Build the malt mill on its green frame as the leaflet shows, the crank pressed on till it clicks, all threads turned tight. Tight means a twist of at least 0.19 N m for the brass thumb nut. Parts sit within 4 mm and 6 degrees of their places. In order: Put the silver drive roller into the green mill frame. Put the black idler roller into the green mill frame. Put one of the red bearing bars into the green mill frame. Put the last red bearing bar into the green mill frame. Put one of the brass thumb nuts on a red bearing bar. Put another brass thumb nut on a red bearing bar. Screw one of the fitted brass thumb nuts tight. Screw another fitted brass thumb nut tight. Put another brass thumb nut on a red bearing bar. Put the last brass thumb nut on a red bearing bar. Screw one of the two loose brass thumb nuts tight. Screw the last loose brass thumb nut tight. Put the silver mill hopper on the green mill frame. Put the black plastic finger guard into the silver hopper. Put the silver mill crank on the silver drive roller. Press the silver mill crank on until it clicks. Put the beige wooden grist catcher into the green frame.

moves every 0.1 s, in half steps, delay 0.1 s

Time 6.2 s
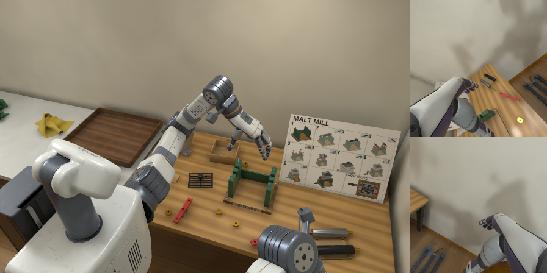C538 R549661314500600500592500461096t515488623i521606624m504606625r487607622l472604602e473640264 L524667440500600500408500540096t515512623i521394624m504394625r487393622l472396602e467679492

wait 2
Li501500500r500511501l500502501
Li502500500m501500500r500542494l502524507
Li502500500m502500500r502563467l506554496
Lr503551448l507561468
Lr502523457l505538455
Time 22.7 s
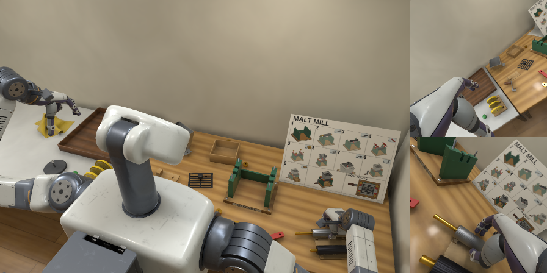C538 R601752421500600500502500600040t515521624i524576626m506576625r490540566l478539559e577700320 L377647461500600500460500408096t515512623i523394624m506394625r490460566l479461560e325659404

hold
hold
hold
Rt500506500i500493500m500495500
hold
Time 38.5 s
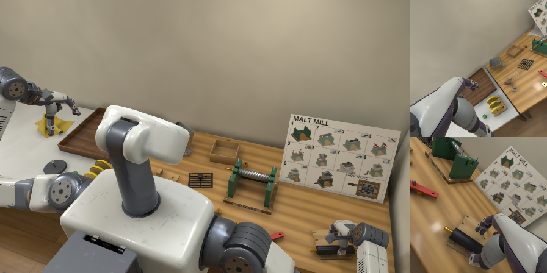C538 R602747404500600500501500600043t515519624i523577625m506577625r490540565l479539559e573694304 L377647461500600500460500408096t515512623i523394624m506394625r490460566l479461560e325659404

R500538500t500497500i501500500m500500501r500500501l500500501
R500526500i500501500m500501500
R500512500m500503501
R500504500
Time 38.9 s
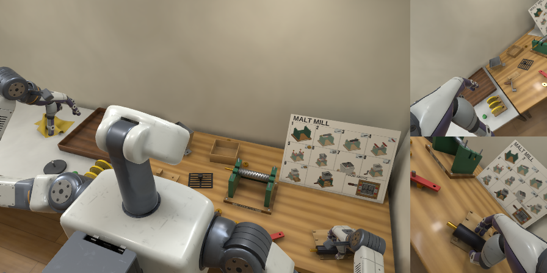C538 R602753404500600500502500600044t515517624i524577625m506577625r490540566l478539560e572697305 L377647461500600500460500408096t515512623i523394624m506394625r490460566l479461560e325659404

hold
hold
Rt500505500i500495500m500495500
hold
Rt500505500i500495500m500495500
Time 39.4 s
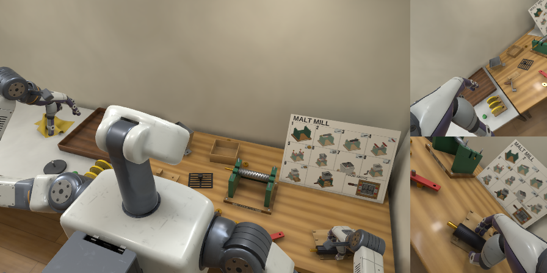C538 R602753404500600500502500600038t515520624i523573625m506573625r490540566l478539560e572697305 L377647461500600500460500408096t515512623i523394624m506394625r490460566l479461560e325659404

Rt500504500i500495500m500495500
Rt500503500i500495500m500495500
Rt500503500i500495500m500495500
Rt500503500i500501500m500499500
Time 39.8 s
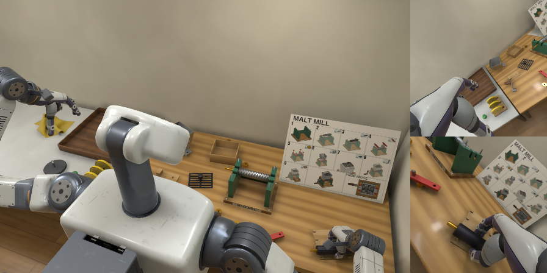C538 R602753404500600500502500600030t515524624i524569626m506569626r490540566l478539560e572697305 L377647461500600500461500408096t515512623i523394624m506394625r490460566l479461560e325659404

Rt500504500i500501500
Rt499500500i500498500m500498499
Rt501514497i499490498m499490497r500500498l501500498
Rt503529490i498483495m499482493r500500497l501500497
Rt504539482i497478492m499478490
Rr500500497l501500497
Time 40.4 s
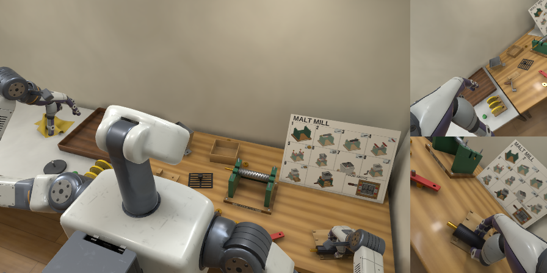C538 R602753404500600500501500600025t515527624i523567625m506567625r490540564l479539558e572697305 L377647462500600500461500408096t515512623i523394624m506394625r490460566l479461560e325659404

Rt505539482m499478490r500500497
Ri498478492l500500498
Rr500500497l500500498
hold
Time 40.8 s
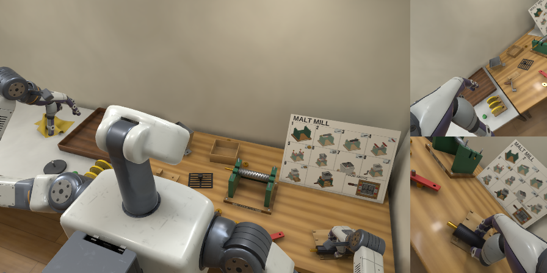C538 R602753404500600500502500600025t516528624i524567625m507567625r491540560l479539555e572697305 L377647462500600500460500408096t515512623i523394624m506394625r490460566l479461560e325659404

R499496498t504538482r500500497l500501498
R497478499
R496452505502500499500
R479424523508502498500i497479493r499501499l500501499
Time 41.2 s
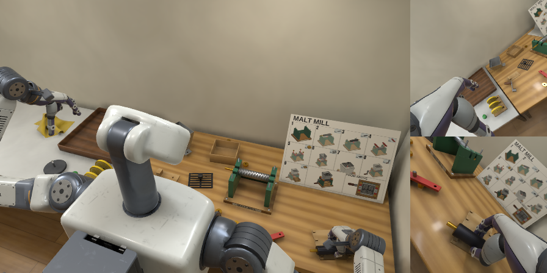C538 R601750404500600500502500600025t516527624i524567625m507567625r491540558l479540553e573695304 L377647462500600500460500408096t515512623i523394624m506394625r490460566l479461560e325659404

R457404538512504498500
R437396551518506499500
R431396557520508498500r500501499l500501499e496516514
R427400559521508500500e500520525
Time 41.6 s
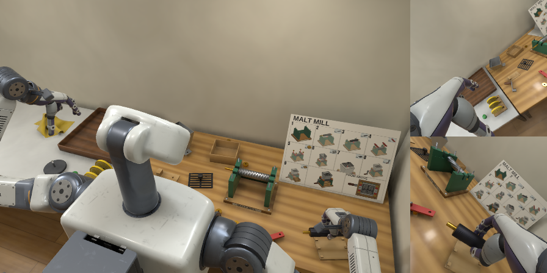C538 R590731414501599511506489599025t515527624i524566625m507567625r490541557l478541552e573696305 L377647462500600500461500408096t515512623i523394624m506394625r490460566l479461560e325659404

R431398561520506498500e511514537
R434394559515506498500t505539482r500502499
R436392558513506499500
R434394559513504499500
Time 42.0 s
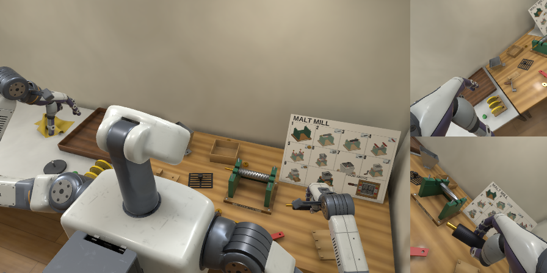C538 R577710427503597522510477597025t516527624i524566625m507566625r490543556l478542551e577697315 L377647462500600500461500408096t515512623i523394624m506394625r490460566l479461560e325659404

R433404560515504498500
R421426569528510496500e494542592
R414456575539514492500e454580590
R408498578547516490500e411608566
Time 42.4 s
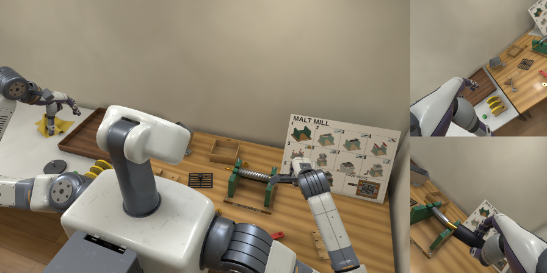C538 R561696441508592539515460591025t516526624i524566625m507566625r490543556l478542551e576705333 L377647462500600500460499408096t515512623i523394624m506394625r490460566l479461560e325659404

R415528577551518490500e374618538
R422560573549518489500t504540481m498480491e347616512
R431578570543516487500
R443584562534512488500
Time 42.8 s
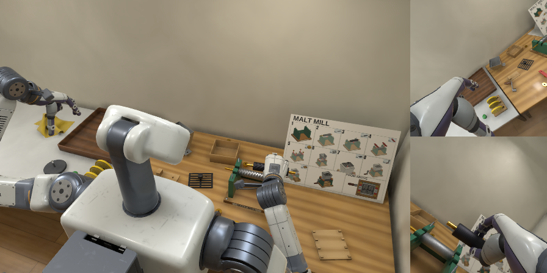C538 R546705458520573565521432570025t516526624i524566625m507565625r490543556l478542551e547727339 L377647462500600500460500408096t515512623i523394624m506394625r490460566l479461560e325659404

R453584551526510490500
R463572541521508493500e385528499
R472560532517506493500e418514504
R480542522511504496500e444508506
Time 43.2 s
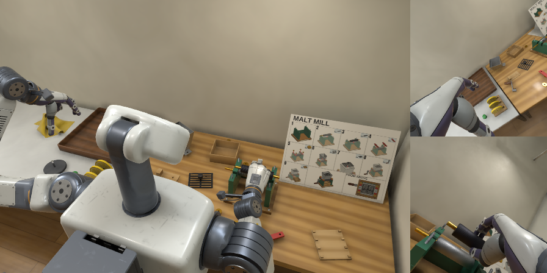C538 R538720468528560575521420556025t516525624i524565625m506565625r490543556l478542551e522734339 L377647462500600500461500408096t515512623i523394624m506394625r490460566l479461560e325659404

R487528514507502496500e458504507
R492510507i498482493m499483492e480502504
Re494500501
Re502500499
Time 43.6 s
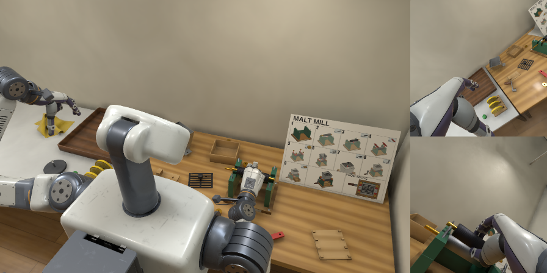C538 R536724471530557576520418554025t516525624i524565625m507565625r490543556l478542551e516735340 L377647462500600500460500408096t515512623i523394624m506394625r490460566l479461560e325659404

Re503500498
Re503500498
Re502500499
Re502500499
Re502500499
R499498498e502500499
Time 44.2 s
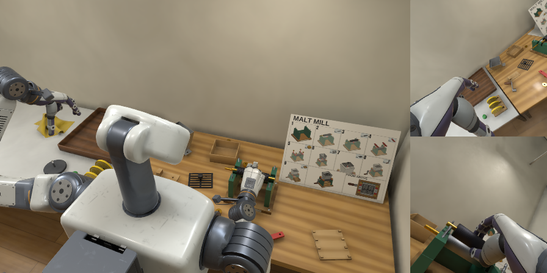C538 R536724471530558576520418554025t516525624i524565625m507565625r490543556l478542551e516735340 L377647462500600500460500408096t515512623i523394624m506394625r490460566l479461560e325659404

R499502498e506500499
R500506500e511500499
R498506501e513500499
R498506501500498500500e513498499
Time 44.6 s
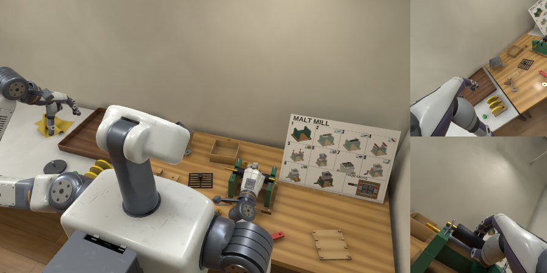C538 R536726471530558576520418554025t516525624i524565625m507565625r490543556l478542551e518735340 L377647462500600500460500408096t515512623i523394624m506394625r490460566l479461560e325659404

R498506501e512498498
R499506498e512498498
R499508498e511500499
R501508497e510500497
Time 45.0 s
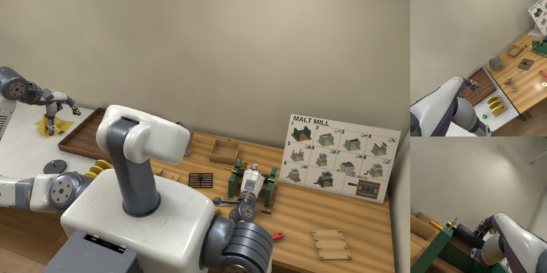C538 R536728471529558576520418554025t516525624i524565625m507565625r490543556l478542551e520735339 L377647462500600500460500408096t515512623i523394624m506394625r490460566l479461560e325659404

R499506498e511498499
R499506498e511498499
R499508498e511498499
R499508498e512498498
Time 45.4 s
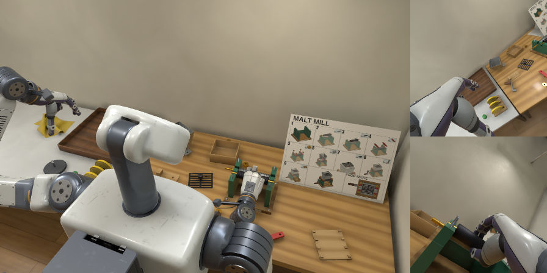C538 R536730471529558576520418554025t516525624i524564625m507565625r490543556l478542551e521734339 L377647462500600500460500408096t515512623i523394624m506394625r490460566l479461560e325659404

R499506498e513498499
R499506498e513498499
R499508498e513498499
R499508498e513498499
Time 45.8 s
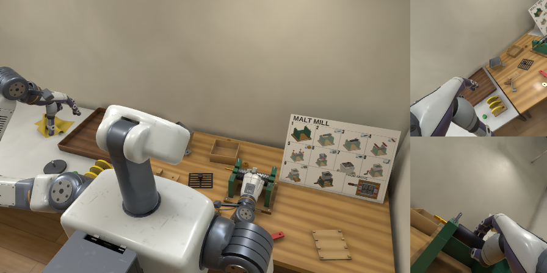C538 R536733471529558576520418554025t516525624i524564625m507565625r490543556l478542551e524734339 L377647462500600500460500408096t515512623i523394624m506394625r490460566l479461560e325659404

R499508498e513498499
R499508498e516498500
R499506498e516498500
R499506498e509498500
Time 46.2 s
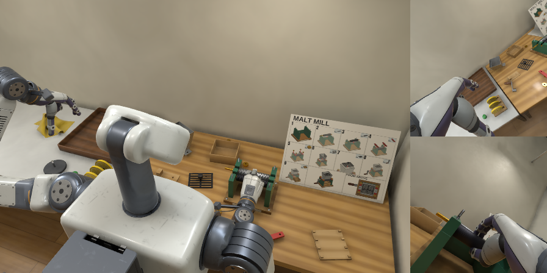C538 R536734471529557577520418554025t516526624i525565625m507565625r490543556l478542551e527734339 L377647461500600500460500408096t515512623i523394624m506394625r490460566l479461560e325659404

R499496498e496500500
Re493502499
hold
hold
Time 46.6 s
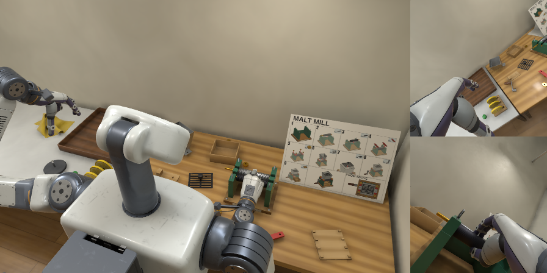C538 R536734471529558576520418554025t516526624i525565625m507565625r490543556l478542551e526734339 L377647462500600500461500408096t515512623i523394624m506394625r490460566l479461560e325659404

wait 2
R500498500t501524492i498489497m499490496
Rt500502500i500499500m500499500
Rt500498500i500502500m500502500
R500500500t500497500i500504500m500504500
Rt500493499i500510500m500509500r500499502l500499501
Rt500491499i500510500m500510500r500498504l501498503
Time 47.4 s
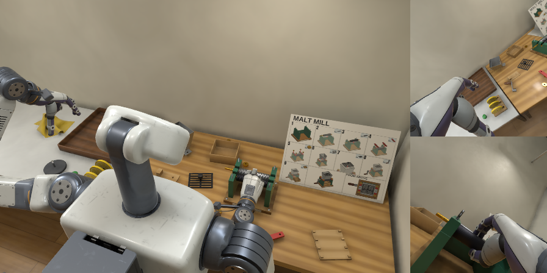C538 R536734471529558576520418554032t516521625i524568625m507568625r490543556l478542551e526734339 L377647461500600500460500408096t515512623i523394624m506394625r490460566l479461560e325659404

Rt499494500r500497505l501498506
Rt499498500i499503500r500499506l500500504
Rt499501500l500500502
Rt500502500r500501503l500500502
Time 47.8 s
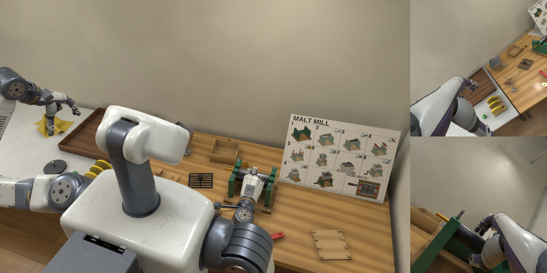C538 R536734471529558576520418554048t515515624i524577625m507577625r490541562l478540556e526734339 L377647461500600500460500408096t515512623i523394624m506394625r490460566l479461560e325659404

Rr500500502
Rr500500502
R498494492l500500501
R493484479r500499501
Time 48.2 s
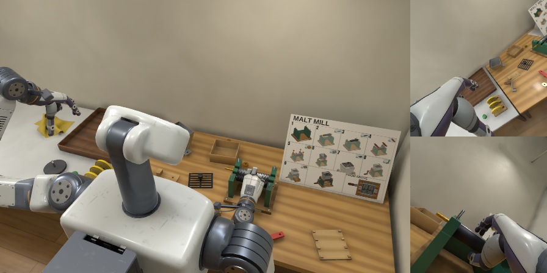C538 R536734471529558576520418554046t515516624i524577625m507577625r490541565l478540558e526734338 L377647461500600500461500408096t515512623i523394624m506394625r490460566l479461560e325659404

R488472461497498499500l501500501
R489464447494496501500
R497462437484490504500e587470454
R509468433472480507500l500499501e642444460
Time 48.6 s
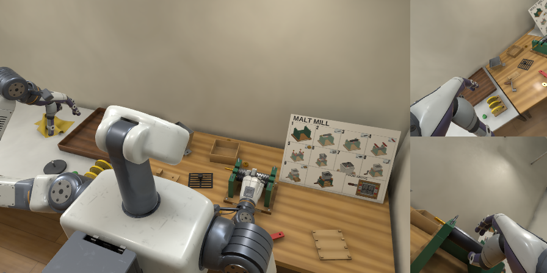C538 R534727461526562574519421559046t515516624i524577625m507577625r490540566l479540559e535731330 L377647461500600500460500408096t515512623i523394624m506394625r490460566l479461560e325659404

R518474433461472508500
R521482431455470509500
R522490428454470507500
R522502428453470506500
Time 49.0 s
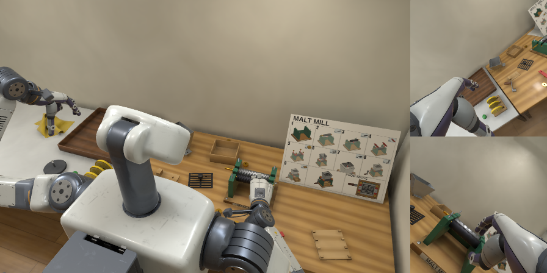C538 R537724446509582556508443582046t515516624i524577625m507577625r490540566l479539560e568711325 L377647461500600500460500408096t515512623i523394624m506394625r490460566l479461560e325659404

R522518428452468504500
R523534430451470502500
R522546433454472500500
R520550441460474497500
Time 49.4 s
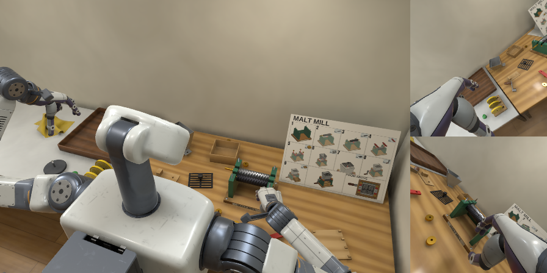C538 R541731429500596526489474596046t515516624i524577625m507577625r490540566l479539560e586685322 L377647461500600500461500408096t515512623i523394624m506394625r490460566l479461560e325659404

R515548448464478497500
R511542457470482499500
R509534467477486499500
R508524477484490500500
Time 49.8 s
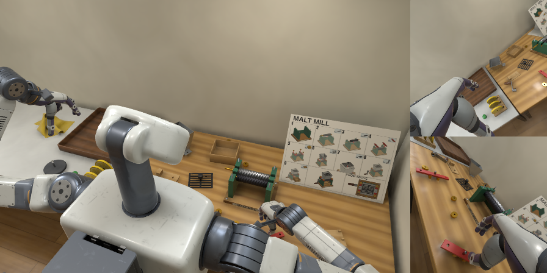C538 R544740419500600505475495597046t515516624i524577625m507577625r490540566l479539560e589678322 L377647461500600500460500408096t515512623i523394624m506394625r490460566l479461560e325659404

R504514486490494499500
R501506493
hold
hold
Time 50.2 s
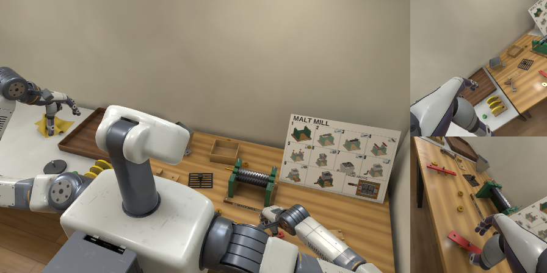C538 R545742417500600501473499596046t515516624i524577625m507577625r490540566l479539560e590677322 L377647461500600500460500408096t515512623i523394624m506394625r490460566l479461560e325659404

hold
R500518500498500501500t500505500i500495500m500495500
R500536500
R500546500i500495500m500495500
R501544502t500503500i500498500
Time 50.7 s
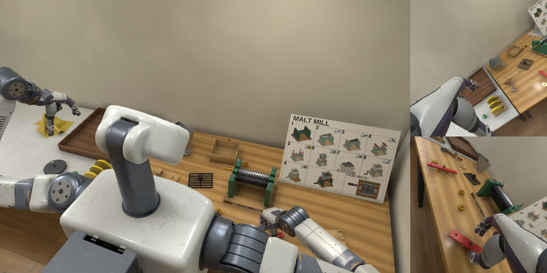C538 R545746417500600500473500596038t515520624i524573625m507573625r490540566l479539560e589680323 L377647461500600500460500408096t515512623i523394624m506394625r490460566l479461560e325659404

R500538500t501516497i499492499m499492498r500501498l500501498
R500526500t500506499i500497499m500497499r500501500l500500499
R498512501t500498500i500501500m500502500r500500501l501500500
R500504500t499492502l500500501
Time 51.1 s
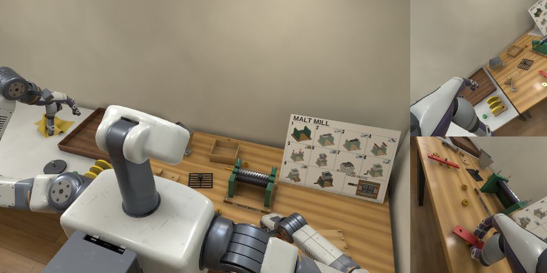C538 R545753417500600500473500596023t516529623i523568624m506567624r490541565l478539559e587683323 L377647461500600500460500408096t515512623i523394624m506394625r490460566l479461560e325659404

Rm500503501l500500501
hold
Rt500506500i500496500m500496500
Rm500495500
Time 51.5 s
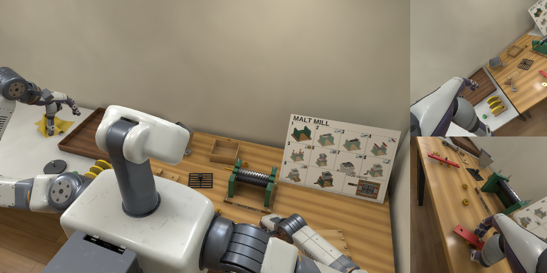C538 R545753417500600500473500596032t515523625i523570625m506571625r490540566l478539560e587683323 L377647461500600500460500408096t515512623i523394624m506394625r490460566l479461560e325659404

Rt500506500i500496500m500495500
Rt500505500i500496500m500495500
Rt500504500i500496500m500495500
Rt500504500i500496500m500495500
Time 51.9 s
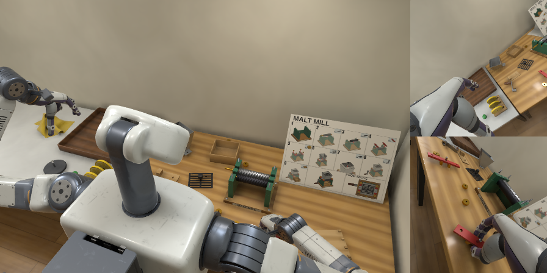C538 R545753417500600500473500596019t515530625i523565625m506564625r490540566l478539560e587683323 L377647461500600500460500408096t515512623i523394624m506394625r490460566l479461560e325659404

Rt500500499i500496500m500499500
Ri500498500m500501500
Rt501509497i500497499m500496498r500500499l500500499
Rt502518495i499495498m500492497r500500497l501500497
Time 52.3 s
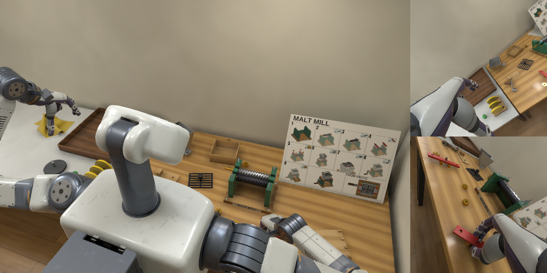C538 R545753417500600500473500596018t515530624i524562625m506563625r490540566l478539560e587683323 L377647461500600500460500408096t515512623i523394624m506394625r490460566l479461560e325659404

Rt502523493i499491497m499489496
Rr500500497l501501497
Rr500500497l501501497
hold
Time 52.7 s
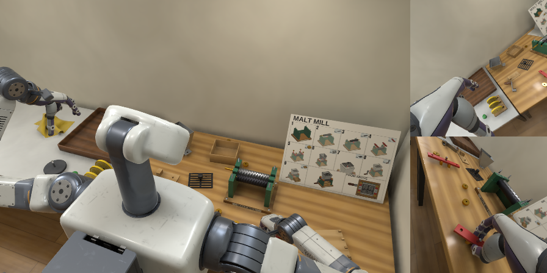C538 R545753417500600500473500596015t515533624i524563625m506563625r490540562l479540556e587683323 L377647461500600500460500408096t515512623i523394624m506394625r490460566l479461560e325659404

Rr500500497l500500498
R500496500
R501476502500498500500i498490496r500500497l500500498
R507450508500496500500
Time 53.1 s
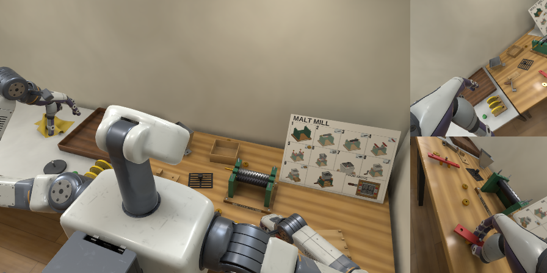C538 R545752417500600500472500596015t515533624i524563625m506563625r491540559l479540553e588682323 L377647461500600500460500408096t515512623i523394624m506394625r490460566l479461560e325659404

R527424524500486500500
R548410542500474500500i499490497m500489495r499501498l500501499
R566400557499466498500
R573398565500462500500
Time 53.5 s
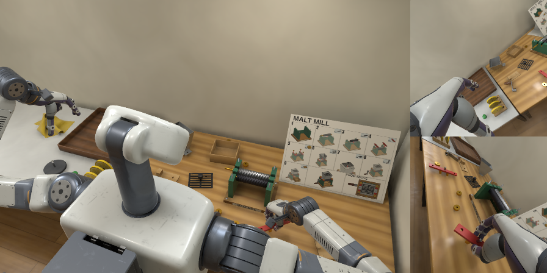C538 R553735425501600500458501591015t515533624i524563625m506562625r490541557l479541552e592675327 L377647461500600500460500408096t515512623i523394624m506394625r490460566l479461560e325659404

R569398576498456501500t501520493r500502499l500501499
R559404586499450503500
R527426602501446502500
R496450617500442500500
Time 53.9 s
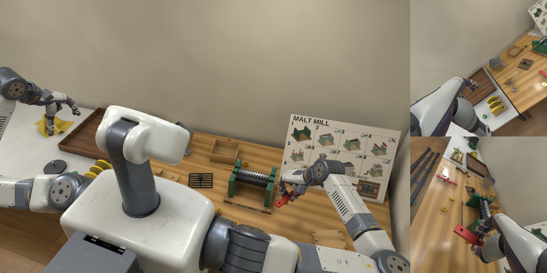C538 R565716442500600500430500572015t515533624i524563625m506562625r490542556l478542551e592678347 L377647461500600500460500408096t515512623i523394624m506394625r490460566l479461560e325659404

R467474619499444498500
R454492610501450497500
R458512585502462499500
R469522563500472500500
